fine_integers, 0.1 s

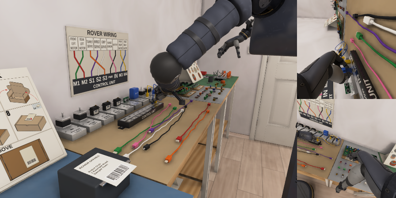R 465 -276 290, -13 32 -94, 92 39 0, 96, tips 15 -12 123, 21 106 124, 4 106 125, -13 107 122, -28 104 102. L 556 214 50, 68 34 -65, -50 86 -8, 2, tips 13 -34 124, 16 -58 126, 7 -45 63, -10 -42 57, -22 -42 51. Base. Camera -299 825 335, 80 -54 -25, -55 -83 2
46503,-27620,28954,-15656,-23693,-2794,9600,1495,-1205,12306,2109,10566,12423,397,10633,12532,-1253,10670,12162,-2814,10437,10222,55558,21360,4961,-6419,21912,1827,237,1269,-3397,12367,1599,-5761,12564,668,-4507,6337,-980,-4231,5669,-2196,-4161,5119,0,0,0

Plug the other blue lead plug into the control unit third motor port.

46582,-27560,28929,-15657,-23690,-2778,9600,1492,-1200,12307,2112,10562,12425,393,10631,12533,-1256,10666,12164,-2816,10434,10224,55471,21734,4120,-6558,21954,2033,0,1967,-6740,10761,2313,-2250,10568,665,-4552,6319,-1076,-4339,5559,-2161,-4167,5202,2,4,0
